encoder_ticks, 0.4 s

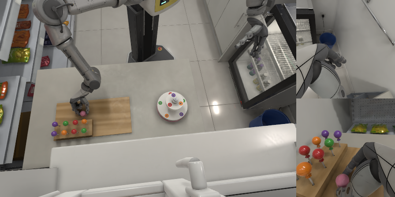R joints 37 110 -92 109 -157 56 14, 303 -779 32, 57 -32 -76, -49 -87 0, 16, tips 14 26 134, 16 68 135, 7 47 80, -11 44 72. L joints 84 43 -50 99 -117 90 -40, 652 -11 340, 30 -69 -66, -60 -67 44, 104, tips 9 10 133, 25 -112 135, 6 -113 135, -11 -113 131. Torso joints 712. Base. Camera 727 -667 950, -27 24 -93, 63 78 2
2470,3296,1000,3288,264,2683,2207,16,14,26,134,16,68,135,7,47,80,-11,44,72,3003,2540,1476,3179,722,3068,1595,104,9,10,133,25,-112,135,6,-113,135,-11,-113,131,712,0,0,2048

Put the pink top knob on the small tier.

2475,3311,1007,3298,275,2682,2193,0,18,60,122,23,35,120,7,47,75,-11,44,66,3002,2540,1476,3180,723,3067,1595,104,9,10,133,25,-112,135,6,-113,135,-11,-113,131,712,0,0,2048
